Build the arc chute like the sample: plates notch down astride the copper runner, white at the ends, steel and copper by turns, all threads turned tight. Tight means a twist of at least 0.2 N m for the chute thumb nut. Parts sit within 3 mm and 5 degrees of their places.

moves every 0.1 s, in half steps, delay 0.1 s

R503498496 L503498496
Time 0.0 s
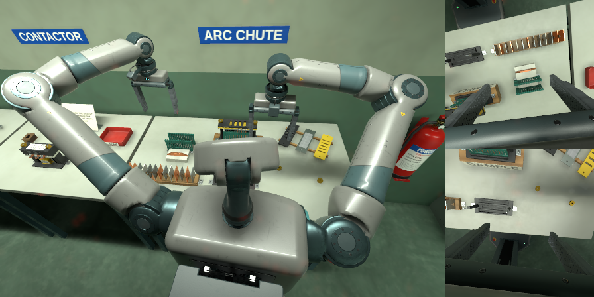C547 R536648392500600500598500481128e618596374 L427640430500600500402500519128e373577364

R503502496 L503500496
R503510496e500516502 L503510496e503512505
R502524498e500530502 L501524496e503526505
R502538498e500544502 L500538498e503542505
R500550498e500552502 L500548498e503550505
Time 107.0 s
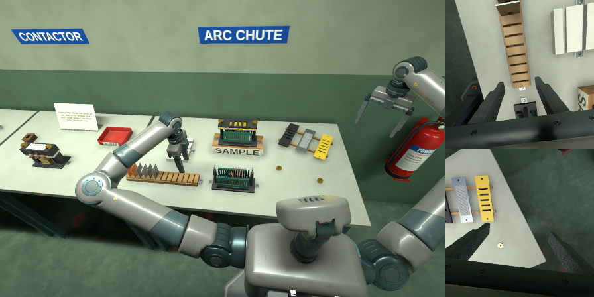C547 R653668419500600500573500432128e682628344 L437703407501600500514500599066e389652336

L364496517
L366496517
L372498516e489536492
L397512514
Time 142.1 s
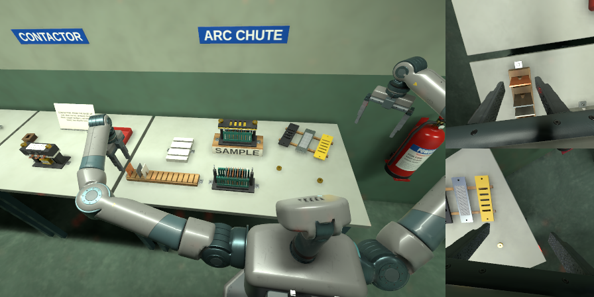C547 R653668420500600500573500432128e682628344 L366709416500600500513500599066e387659335

hold
L503496496
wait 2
L501512496
L503524496
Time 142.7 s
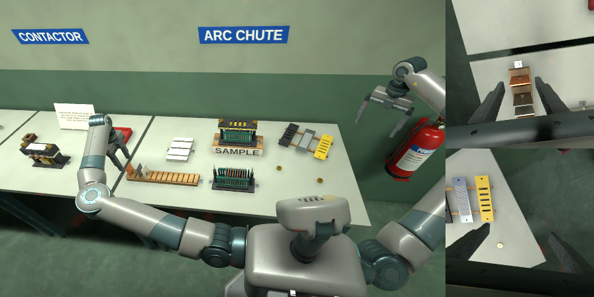C547 R653668419500600500573500432128e682628344 L366709416500600500513500599066e387659335

L503532496
L503528496
L501516496
hold
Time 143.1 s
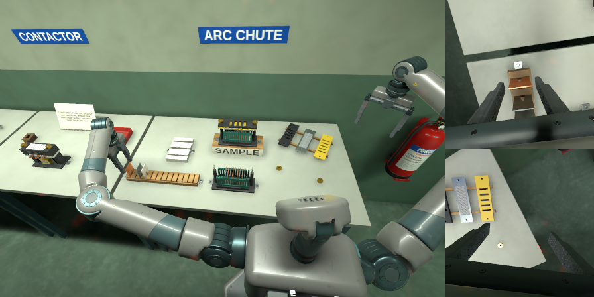C547 R653668420500600500573500432128e682628344 L366715416500600500513500599066e386662334

L502498498500500500500
L502498498500500500477
hold
hold
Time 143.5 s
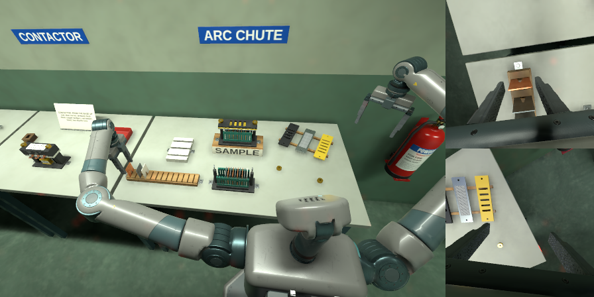C547 R653668419500600500573500432128e682628344 L366715416500600500513500599052e386662334

hold
L501494496
L503486496
L503476496500500500490
L502468498
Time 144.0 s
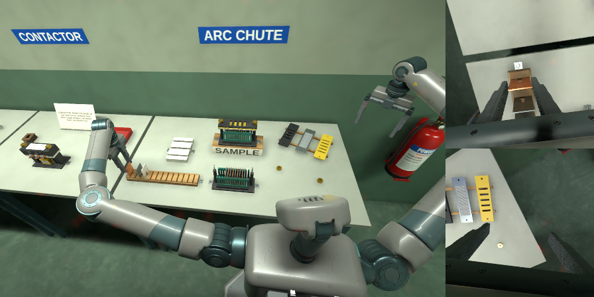C547 R653668420500600500573500432128e682628344 L366714416500600500513500599050e386662334

L503462496
L505448497
L511432495
L531414492
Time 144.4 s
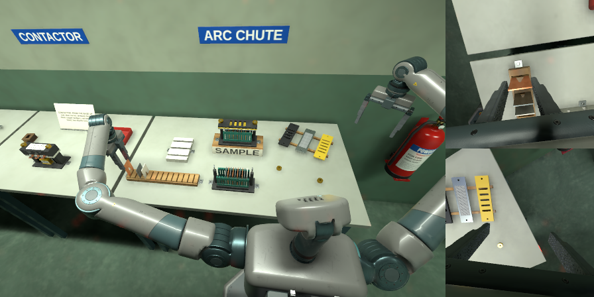C547 R653668420500600500573500432128e682628344 L367706416500600500513500599050e388657335

L560406488
L593418485e512450486
L614440482e514442476
L628462478e518434470
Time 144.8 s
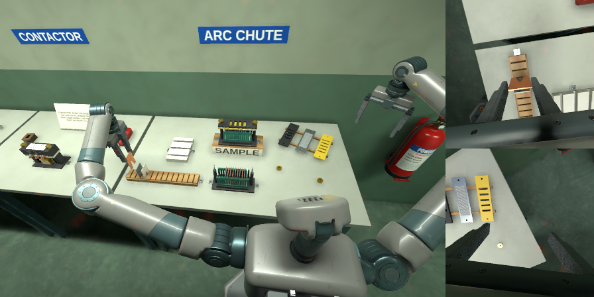C547 R653668419500600500573500432128e682628344 L380692414499600501513500599050e390648333

L633474477e518442474
L635478477e516454484
L637480477e517460496
L637480477
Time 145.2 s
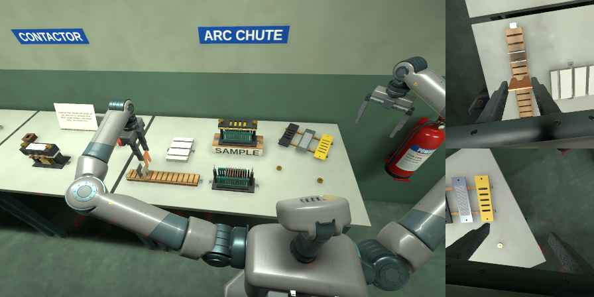C547 R653668419500600500573500432128e681628344 L404688411499600500513500599050e393639329

L637478477
L637476477
L636478479
L636478479
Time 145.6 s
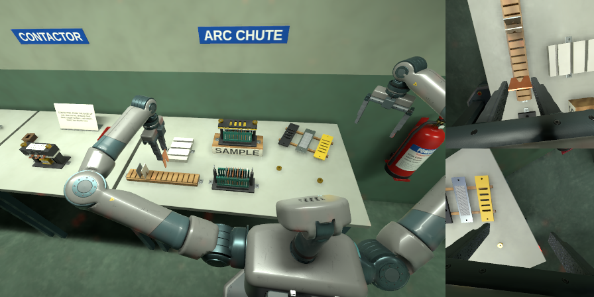C547 R653668419500600500573500432128e681628344 L427684408499600500513500599050e397631329

L636480479
L636478479
L636478479e554442532
L636478479
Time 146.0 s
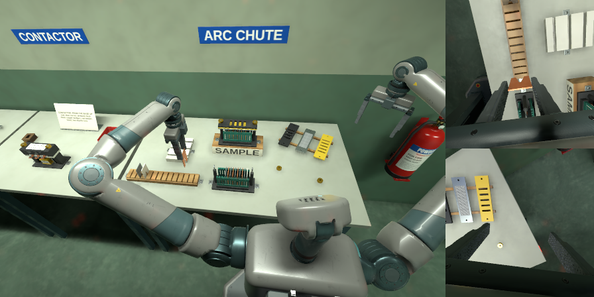C547 R653668419500600500573500432128e681628344 L451680405499600500513500599050e406619333

L636480479
L636480479
L634488479e562462549
L622514481e541494568
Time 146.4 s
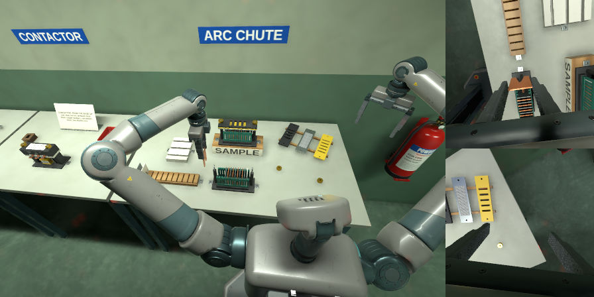C547 R653668419500600500573500432128e681628344 L475677401499600500513500599050e418609338

L601546486e528510571
L564568491
L533574495
L513560496
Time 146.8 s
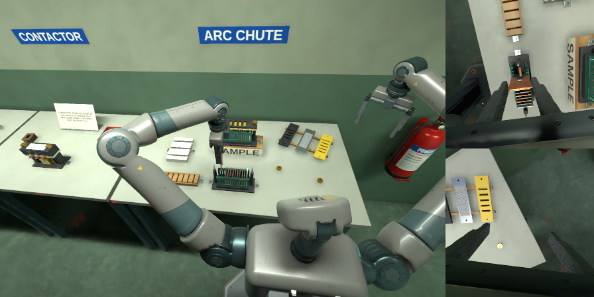C547 R653668420500600500573500432128e681628344 L488687400499600500513500599050e422610348

L503542496
L500522498
hold
hold
